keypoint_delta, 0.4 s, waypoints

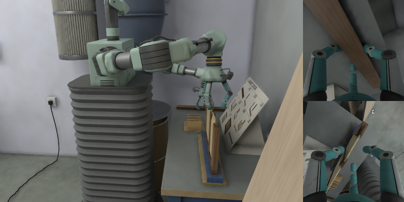R 233 317 917, 0 98 -19, -99 2 12, 54, tips 0 -35 146, 30 17 147, -31 18 147. L 352 585 1634, 0 100 0, 21 0 98, 58, tips 0 36 147, 33 -19 147, -32 -19 147. Base. Camera 600, -1 31 95, 100 2 0

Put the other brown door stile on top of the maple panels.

R500500500496500501505500500t500500500i501501500m500500500 L500501500488500444513500558t500468486i464522479m536523479 B500500500
